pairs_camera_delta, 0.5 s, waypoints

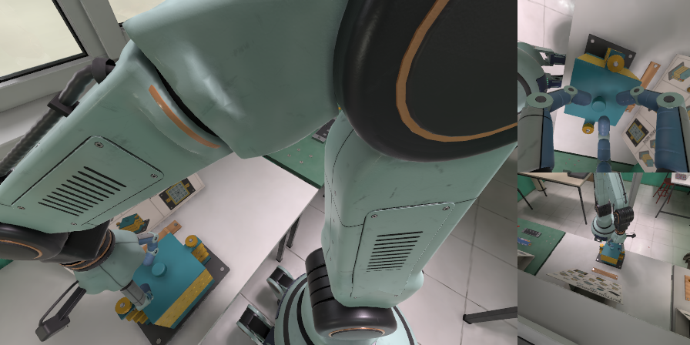R -228 202 405, 0 64 77, -65 -58 49, 39, tips 0 -27 132, 24 14 132, -23 14 132. Base. Camera 631, 0 -64 -77

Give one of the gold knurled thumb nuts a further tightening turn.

position x=-33 y=+53 z=+0 rotation rx=+0.0 ry=-31.6 rz=-37.4 grip=-2 thumb thumb_x=+0 thumb_y=+3 thumb_z=+0 index index_x=-2 index_y=-1 index_z=+0 middle middle_x=+2 middle_y=-2 middle_z=+0 | base forward=+0 left=+0 turn_left=+0.0
